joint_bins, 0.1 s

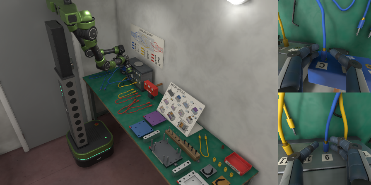R joints -25 16 68 -36 -91 -64, 545 -72 902, 13 8 -99, -7 99 7, 29, tips 0 -24 146, 12 22 146, -12 23 146. L joints -13 15 77 -30 -98 -82, 545 150 947, -2 -16 -99, 2 99 -16, 28, tips 0 23 146, 12 -22 146, -12 -22 146. Torso joints 816. Base. Camera -477 -1852 2150, 44 69 -57, 84 -54 -1

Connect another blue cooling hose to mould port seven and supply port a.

128 127 131 128 127 127 59 128 128 128 128 128 128 128 128 128 128 128 130 128 127 127 58 128 128 128 128 128 128 128 128 128 128 128 128 128
